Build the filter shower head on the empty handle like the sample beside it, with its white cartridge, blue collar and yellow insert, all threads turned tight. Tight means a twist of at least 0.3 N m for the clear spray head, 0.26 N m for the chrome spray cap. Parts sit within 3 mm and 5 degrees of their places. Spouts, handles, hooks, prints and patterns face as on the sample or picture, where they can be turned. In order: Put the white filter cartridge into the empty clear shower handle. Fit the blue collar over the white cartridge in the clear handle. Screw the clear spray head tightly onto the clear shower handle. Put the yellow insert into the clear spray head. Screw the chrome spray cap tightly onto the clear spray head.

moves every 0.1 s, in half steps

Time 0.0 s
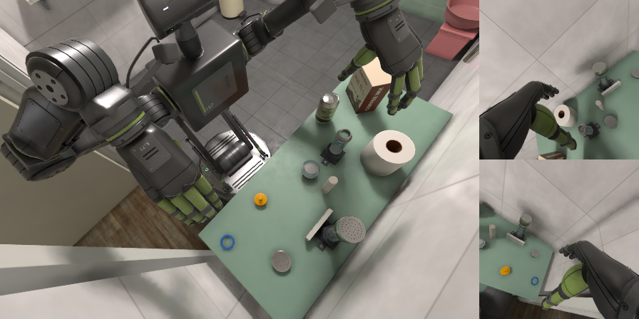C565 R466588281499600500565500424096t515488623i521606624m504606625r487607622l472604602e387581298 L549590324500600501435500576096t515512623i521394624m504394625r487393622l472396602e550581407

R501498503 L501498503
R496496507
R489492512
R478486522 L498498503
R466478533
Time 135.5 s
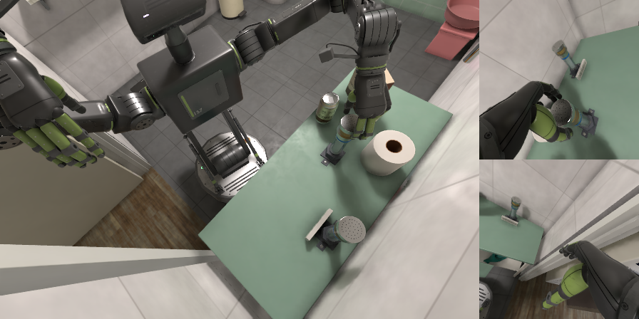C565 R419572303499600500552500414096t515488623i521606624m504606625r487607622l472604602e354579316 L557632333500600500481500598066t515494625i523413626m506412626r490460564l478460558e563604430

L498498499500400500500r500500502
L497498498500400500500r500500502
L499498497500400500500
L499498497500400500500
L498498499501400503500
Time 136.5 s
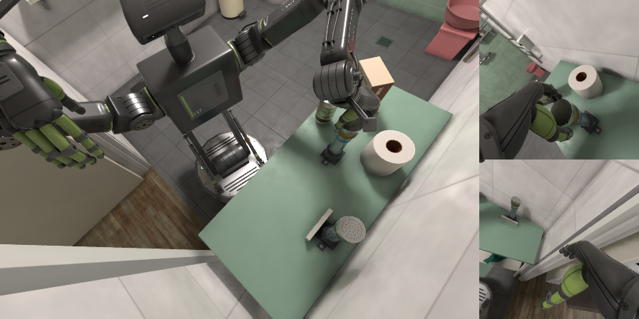C565 R419573303499600500552500414096t515488623i521606624m504606625r487607622l472604602e354579316 L557632333500600499411500454066t515494625i523413626m506412626r490460566l478461559e548580399

L502500501502404501500e473498429
L502500501502418501500e468494443
L501498503500438500500e467488459
L499498502500464500500
hold
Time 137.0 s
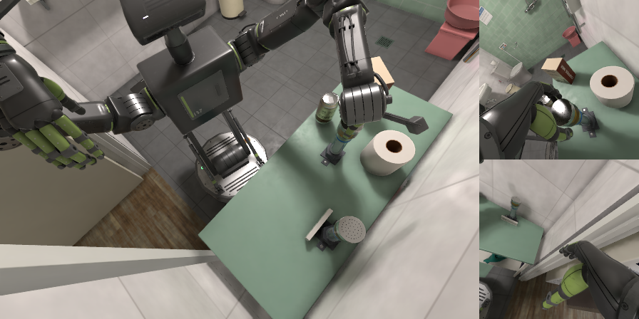C565 R419573302499600500552500414096t515488623i521606624m504606625r487607622l472604602e354579316 L557632332500600500450500413066t515494625i523413626m506412626r490460566l478461559e541579386

hold
hold
L501498503t500495500i500504500m500505500
L501498503
L501498503500502500500i500504500m500505500
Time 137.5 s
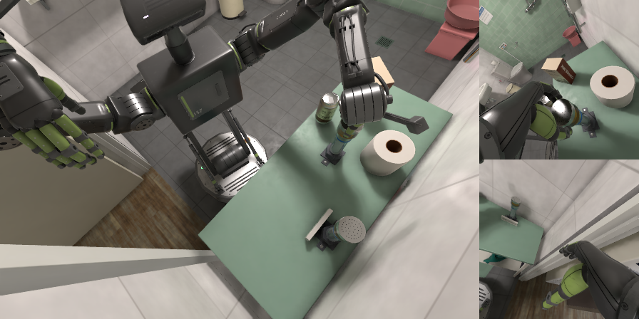C565 R419573303499600500552500414096t515488623i521606624m504606625r487607622l472604602e354579316 L557632333500600500450500414059t516490625i523416626m506417626r490460566l478461559e541579386

Lt499496500i500504500m500505500
L499498502500502500500t499496500i500504500
L499498502500508500500t499500500i501500500m500501499
L500498500498530499500t501484498i500506499m500507498r500500499l501500499
L502498501498554499500t502468494i499514498m500515496r500500497l501500497
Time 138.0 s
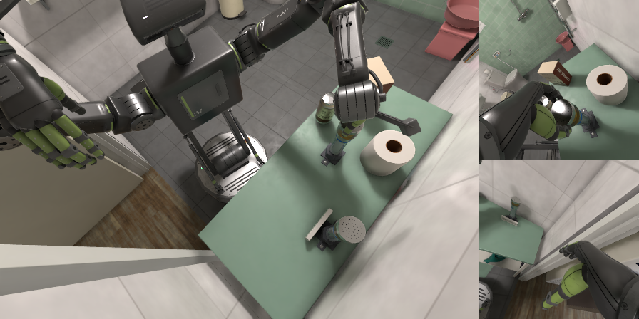C565 R419573302499600500552500414096t515488623i521606624m504606625r487607622l472604602e354579316 L557632333500600500436500423053t515487624i524419625m506419625r490460565l479461559e541578388

L501498503500576500500t504458488i498521496m500521494e513488552
L499498502500590500500t503464491i498518497m500519495r500500497
L499496502498596499500t502469493m500518496r500500497l500500498
L499496502498598499500t501475495i499514498m500514497l501500498
L499498502498598499500t500482497i499510499m500511498r500500497l501499498
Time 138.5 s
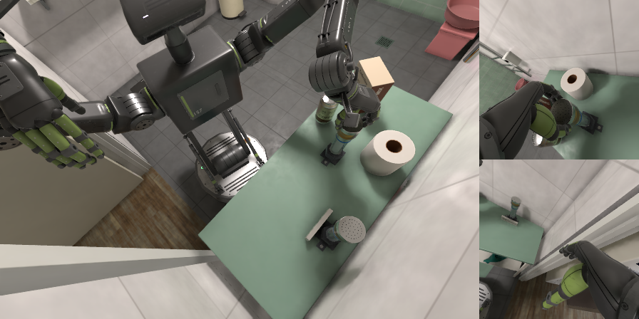C565 R419573303499600500552500414096t515488623i521606624m504606625r487607622l472604602e354579316 L557633333500600500400500497052t516486625i524419625m506420625r490460561l479460555e548579405

L501496503500596500500t500486498i499508499m500508498r500499497l500499498e549554581
L501496503500596500500t500490499i499506500m500506499l500500498
L502498501498596499500t499492499i500504500m500505499r500499497l500500498
L499498502498596499500t499493499l500499498e530562566
L499498502500596500500t500489499i500506500m500506499r500499499l500499499
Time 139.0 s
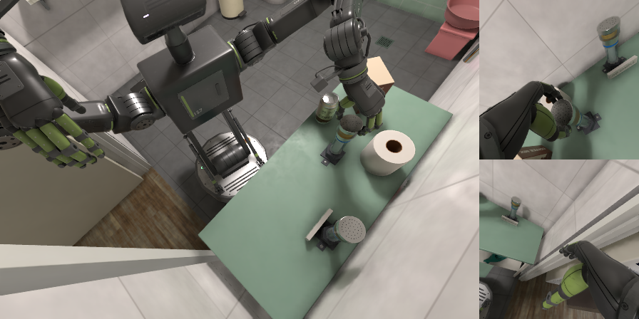C565 R419572303499600500552500414096t515488623i521606624m504606625r487607622l472604602e354579316 L557633333500600500435500576054t515488624i524419625m506420625r490459557l479459552e559595424

L499498502500598500500t500483498i499508499m500508498r499498499
L502498501498598499500t501479497i499510499m500510498
L502498501498596499500e510532507
L500498500499596497500t500481497i499509499l500499499
L500498500499598497500t500483498i499508499m500508498
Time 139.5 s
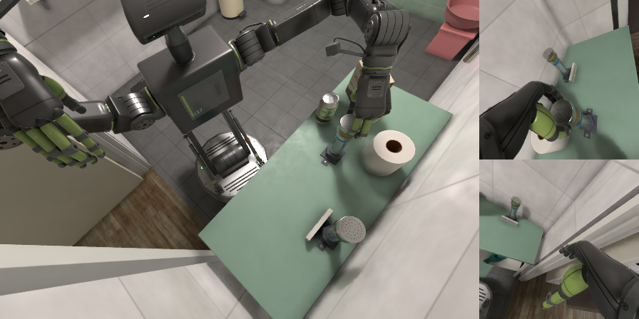C565 R419572303499600500552500414096t515488623i521606624m504606625r487607622l472604602e354579316 L557633333500600500519500598052t516487624i524420625m506421625r490457556l478458551e563606429

L500498500500596500500t500484498
L498498499500582500500t500485498i499507499e505498453
L497498501498564499500m501507499
L497498501498536499500
L499498502500514500500
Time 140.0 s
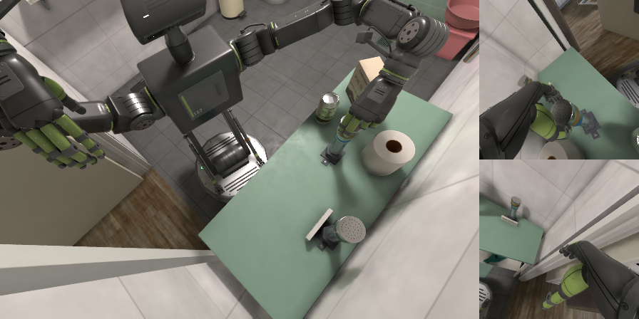C565 R419573303499600500552500414096t515488623i521606624m504606625r487607622l472604602e354579316 L557633333500600500569500572053t516488624i523419625m506420626r490457556l478458551e565607419

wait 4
L497496501
hold
hold
L497496501t500493500i500504500m500504500
L497496501500498500500t501500500i500501500m500501500
Lt500502500i500498500m500498500
